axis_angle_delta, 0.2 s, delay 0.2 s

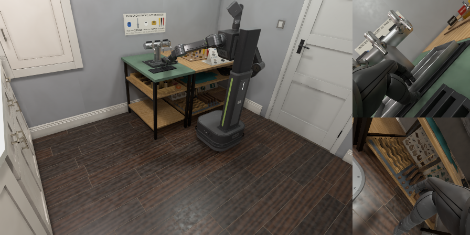R 163 -301 462, -7 -18 -98, 99 13 -10, 81, tips 13 -10 103, 18 89 104, 3 90 105, -11 90 102, -24 88 86. L 627 351 786, 52 -9 -85, -83 19 -53, 23, tips 13 -20 105, 17 -56 105, 4 -56 105, -11 -56 102, -23 -58 92. Base. Camera -1213 1566 1515, 67 -51 -55, -58 -81 5

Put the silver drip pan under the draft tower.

right position: 0.0 0.0 0.0; thumb: 0.0 0.0 0.0; index: 0.0 0.0 0.0; middle: 0.0 0.0 0.0; ring: 0.0 0.0 0.0; little: 0.0 0.0 0.0
left position: 0.0 -0.1 1.2; rotation: -0.49 -0.86 0.17 0.1; gripper: 2.1; thumb: 0.0 -0.3 0.0; index: 0.0 0.0 0.0; middle: 0.0 -0.1 0.0; ring: 0.0 0.0 0.0; little: 0.0 0.1 0.0
